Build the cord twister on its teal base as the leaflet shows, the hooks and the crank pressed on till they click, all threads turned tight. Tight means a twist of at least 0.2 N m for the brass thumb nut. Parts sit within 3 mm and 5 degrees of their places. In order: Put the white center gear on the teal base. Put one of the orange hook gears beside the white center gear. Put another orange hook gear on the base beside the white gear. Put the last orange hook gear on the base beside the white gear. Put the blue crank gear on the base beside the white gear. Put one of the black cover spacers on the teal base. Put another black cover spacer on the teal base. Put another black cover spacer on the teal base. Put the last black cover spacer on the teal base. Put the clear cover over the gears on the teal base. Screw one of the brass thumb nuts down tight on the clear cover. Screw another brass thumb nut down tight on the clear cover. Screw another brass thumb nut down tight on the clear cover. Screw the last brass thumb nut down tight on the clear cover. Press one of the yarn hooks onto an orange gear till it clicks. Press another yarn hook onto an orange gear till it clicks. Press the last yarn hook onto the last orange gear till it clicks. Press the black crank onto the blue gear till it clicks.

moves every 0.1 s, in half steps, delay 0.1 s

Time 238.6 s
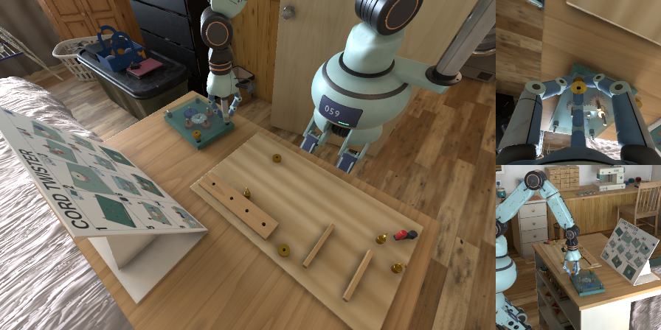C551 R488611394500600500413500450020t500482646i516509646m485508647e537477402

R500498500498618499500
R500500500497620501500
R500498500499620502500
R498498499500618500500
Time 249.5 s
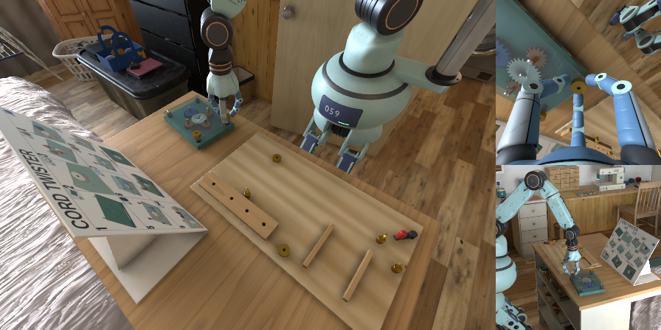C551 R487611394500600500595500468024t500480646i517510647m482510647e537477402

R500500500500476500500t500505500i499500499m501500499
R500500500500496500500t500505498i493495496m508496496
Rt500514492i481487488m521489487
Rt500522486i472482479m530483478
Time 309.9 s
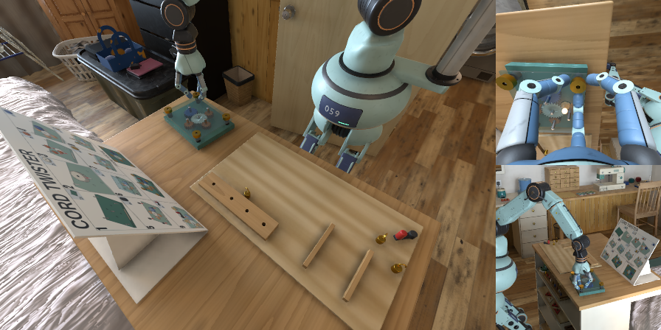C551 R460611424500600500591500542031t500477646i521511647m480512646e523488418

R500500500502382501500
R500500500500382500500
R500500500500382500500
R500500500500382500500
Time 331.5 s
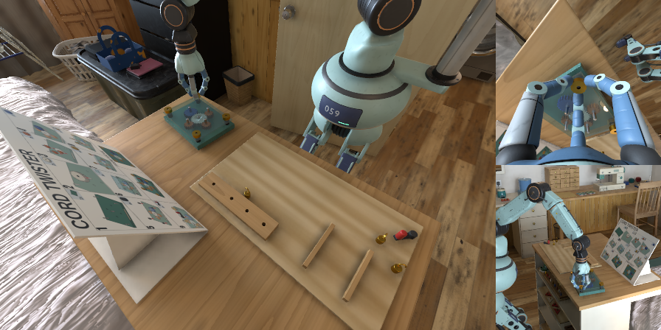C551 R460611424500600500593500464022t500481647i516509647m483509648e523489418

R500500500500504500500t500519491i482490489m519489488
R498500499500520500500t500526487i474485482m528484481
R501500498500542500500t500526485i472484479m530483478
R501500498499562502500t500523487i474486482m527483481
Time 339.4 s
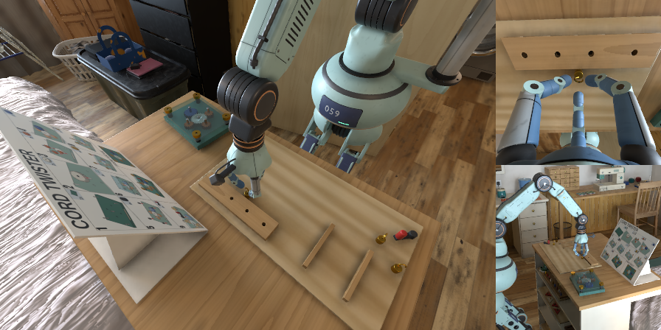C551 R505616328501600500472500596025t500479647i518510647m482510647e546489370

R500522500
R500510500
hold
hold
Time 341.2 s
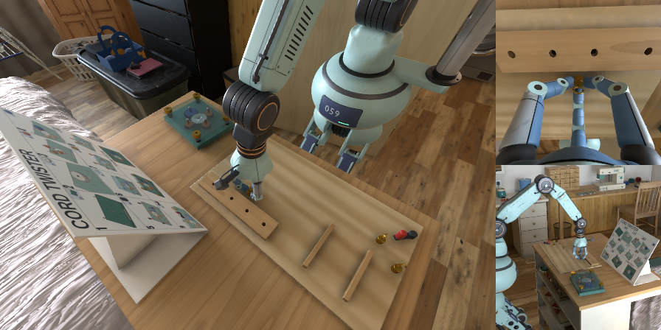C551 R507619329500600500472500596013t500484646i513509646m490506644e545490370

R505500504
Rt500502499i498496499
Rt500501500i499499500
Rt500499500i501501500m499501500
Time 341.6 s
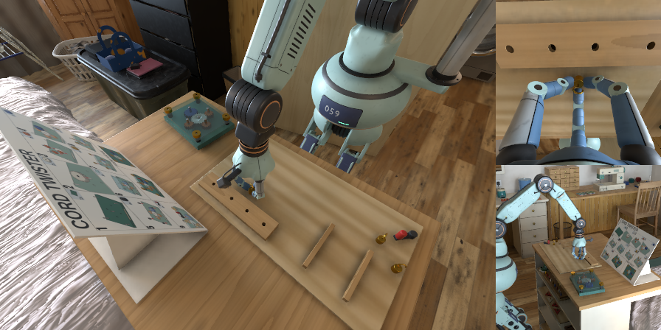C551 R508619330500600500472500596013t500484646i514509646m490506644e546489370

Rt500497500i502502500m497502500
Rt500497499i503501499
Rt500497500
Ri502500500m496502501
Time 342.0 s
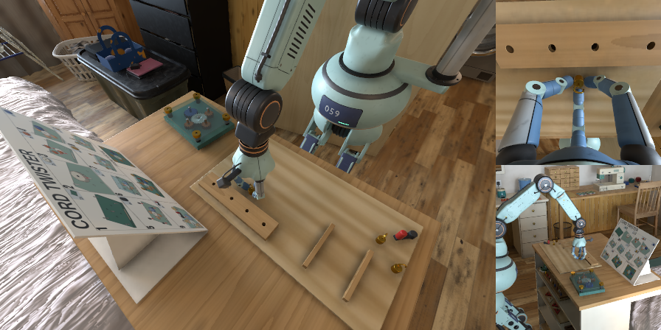C551 R508619330501600500472500596019t500481646i516510646m488507644e546489370

Rm496502502
Rt500499500i501500501m496502502
R497500496m497502502
R494500493
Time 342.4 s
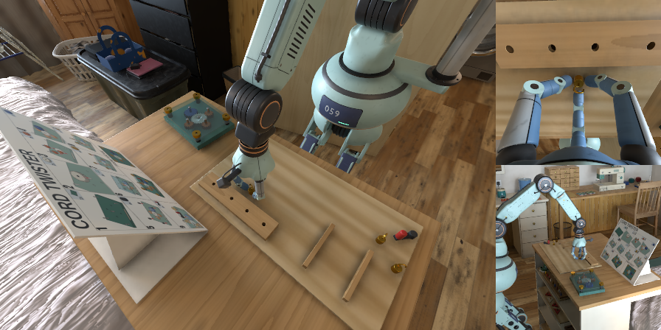C551 R508619330501600500472500596023t500480646i517511646m484509646e546489370

R493500492
R492500494
Rm499500500
R498500499
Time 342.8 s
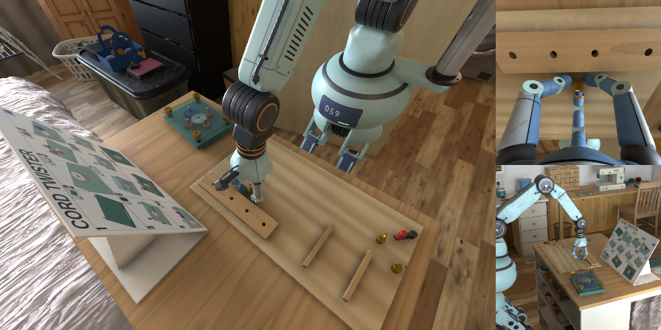C551 R506620328501600500472500596025t500479646i518511647m483510647e545490369

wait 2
R500498500
R500496500t500504500i496497500m505498500
hold
Rt500504500i496497500m505497500
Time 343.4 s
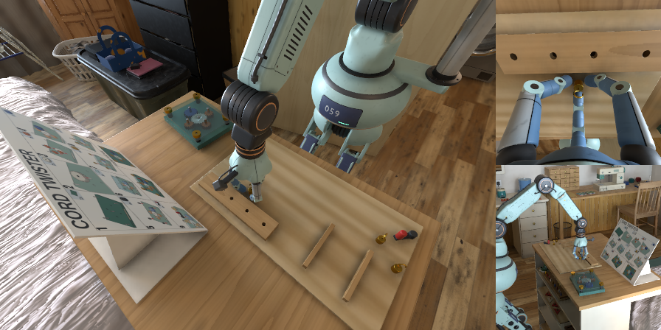C551 R506619328501600500472500596021t500481646i516509647m484509647e545490369

Rt500504501i495497500m505497500
Rt500504501i495498500m505497500
Rt500505500i497499500m503498500
Rt500504498i495497497m506497497
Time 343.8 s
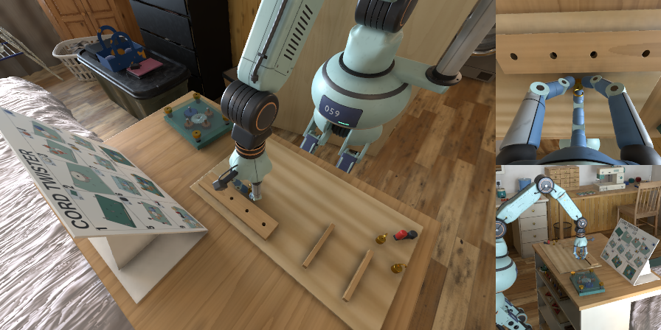C551 R506619328500600500472500596013t500486648i513507648m488507648e545490369

Rt500509495i487492492m513492492
Rt500515491i480488486m520488486
Rt500516491i479488486m521488486
R500498500m520489486
R500488500i480489487
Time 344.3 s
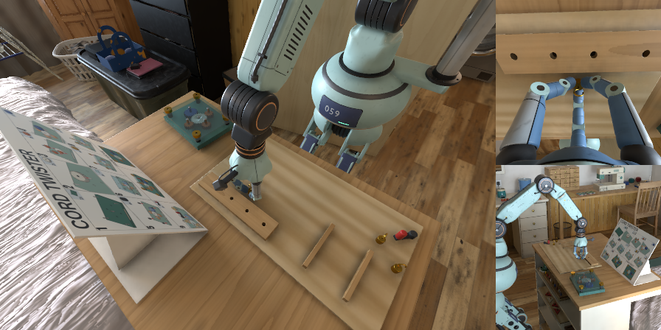C551 R506619328501600500472500596010t500487646i511506646m489506647e545490369

R500474500
R499456502m519489487
R497442507
R477438529
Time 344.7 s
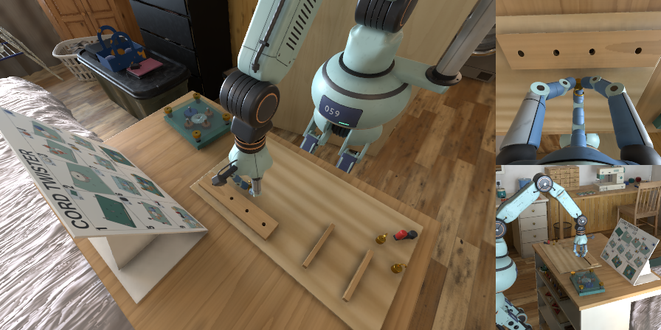C551 R506612329500600500472500596009t500487646i511506646m490506646e548485373

R458442555
R442460576
R431480589
R429494594502498501500
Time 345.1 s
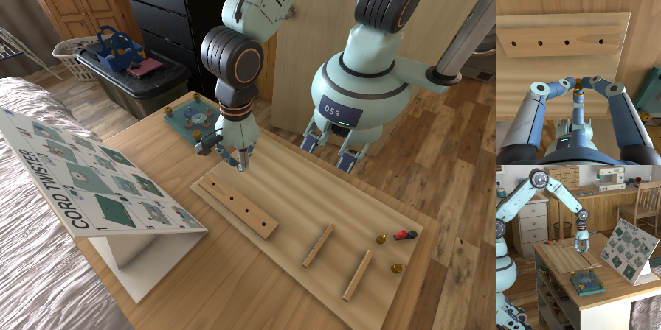C551 R495601342501600499472501596009t500487646i511506646m490506646e545480383

R427498594
R426500595
R428502596
R429502594502498501500
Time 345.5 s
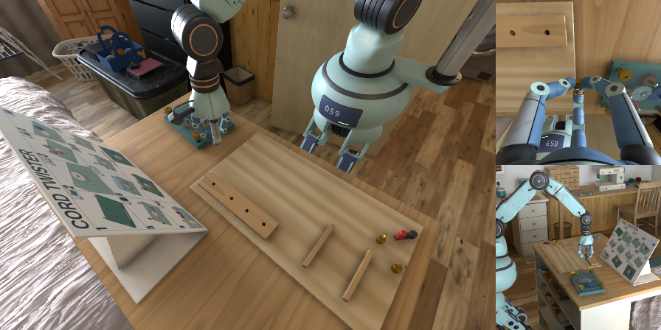C551 R481601360500600499472501596009t500487646i511506646m490506646e540480389

R429500594
R430500591
R436500583
R451504565
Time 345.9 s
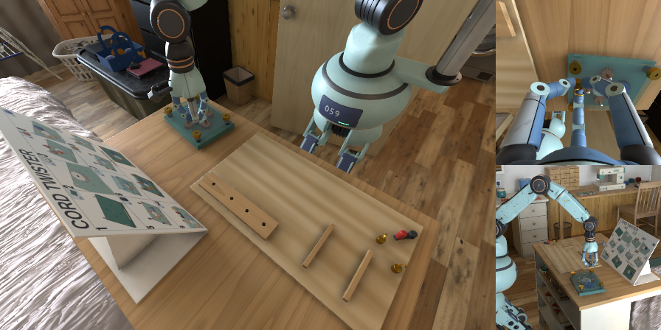C551 R463601383501600500471501596009t500487646i511506646m489506646e529486400

R464510547
R480518524i480488487m520490488
R494524508
R500516500
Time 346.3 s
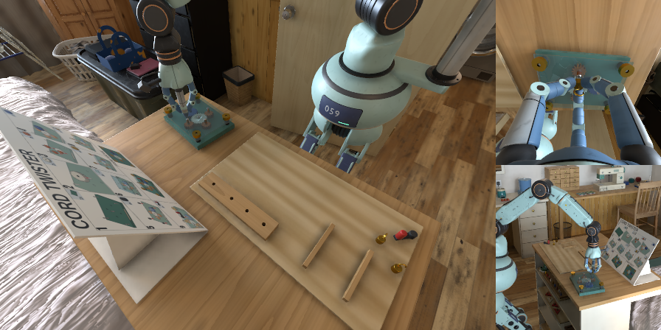C551 R457604391501600500471500596009t500487646i512506646m490506646e525489403

hold
hold
hold
R499500497
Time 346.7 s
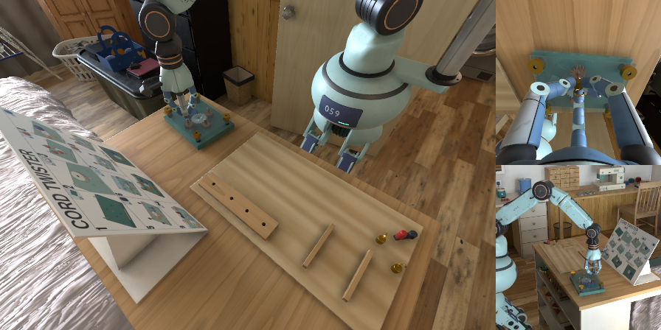C551 R457605391500600500471500596009t500487646i512506646m490507647e525490403

R497502496
R497504496
R499508497
R498510499
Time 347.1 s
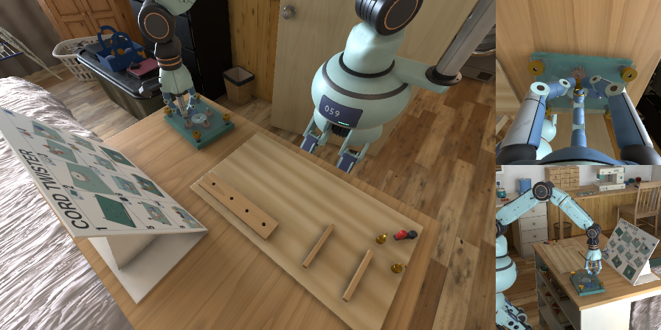C551 R456606390500600500471500596009t500487646i512506646m490507647e525490402

R500510500
R500510500
R500512500
R500514500
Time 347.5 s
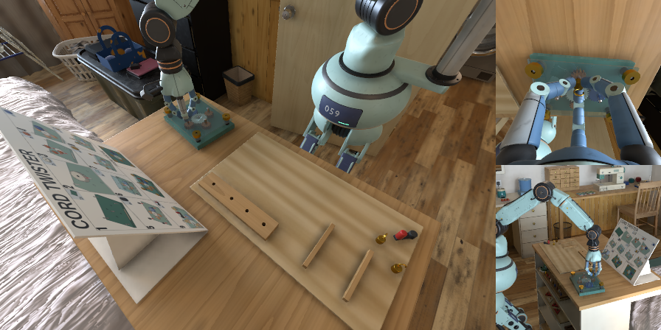C551 R456608390500600500471500596010t500487646i512506646m490506646e524491402

R500516500
R500500500
Ri479490487m517489489
hold
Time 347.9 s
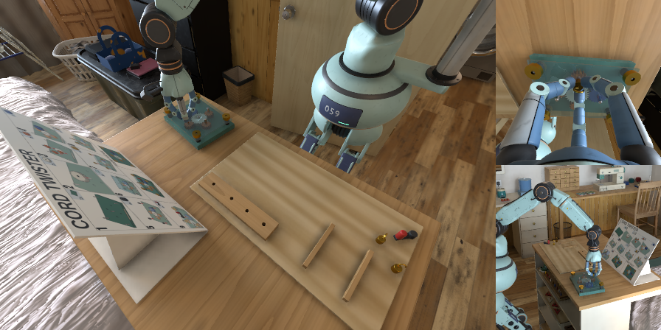C551 R456608390500600500471500596010t500486646i512506646m491507646e524492402

hold
hold
hold
hold
R500502500500494500500
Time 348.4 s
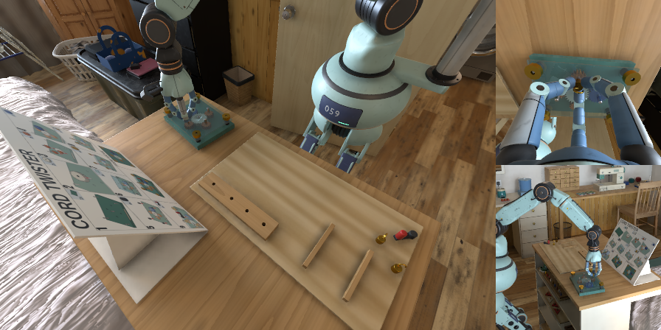C551 R456608390500600500471500596010t500486646i512506646m491507646e524492402

R499502497500488500500
R499504497500488500500
R503504499500490500500
R504504500500500500500
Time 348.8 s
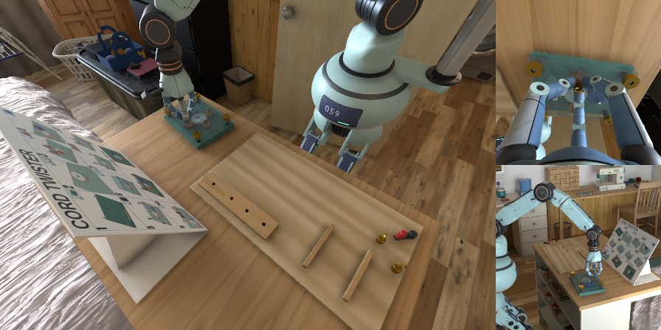C551 R456608390500600500463500593010t500486646i512507646m491507646e524492402

R504504502500508500500
R503504504500514500500t501516491m516488488
R502504505500518500500
R500504504500518500500
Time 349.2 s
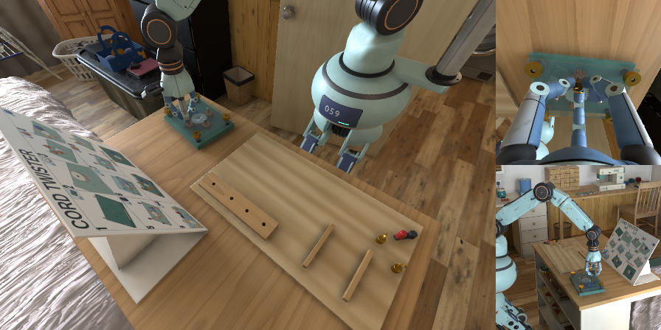C551 R457608391500600500472500596009t500486646i512506646m491506646e524491402

R498504504498514499500
R496504500
R495500497500500500500t501516491i481487487m517489489
R500502496500492500500
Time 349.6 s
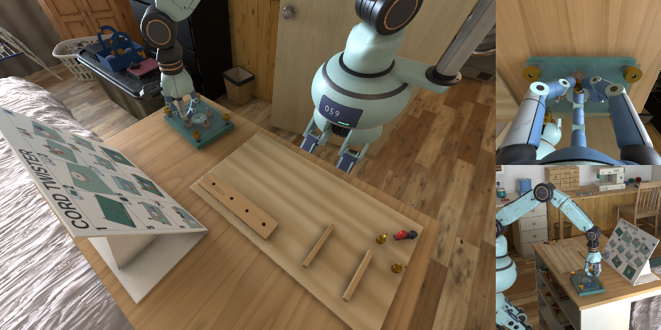C551 R456609391500600500477500597009t500486646i510507646m489506646e523492402

R504504497500486500500
R503502499500490500500
hold
hold
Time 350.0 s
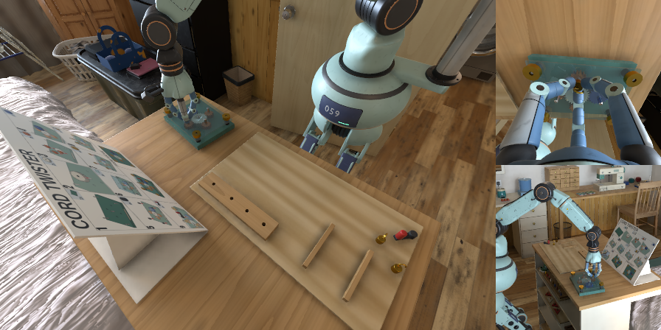C551 R456609390500600500471500596009t500486646i511507646m489506646e523492402

R500502500
R500506500
R500510500
R500512500
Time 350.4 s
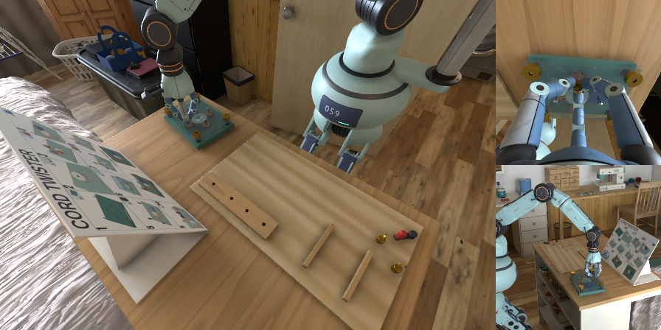C551 R456610391500600500471500596009t500486646i510507646m489506646e523492402

R501512498t501516491i482486487m518490489
R501512498
hold
R498500499
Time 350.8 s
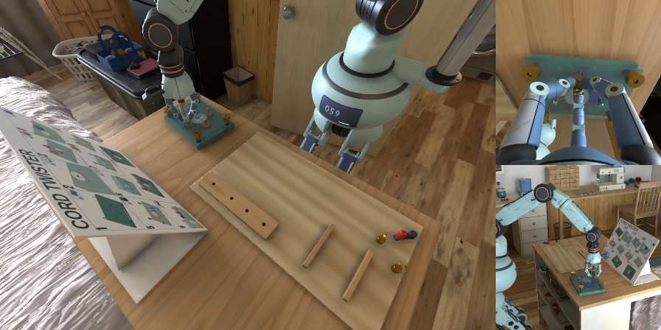C551 R456611391500600499471500596009t500487646i510507646m489506646e523493402

hold
hold
Ri483485487m519489488
hold
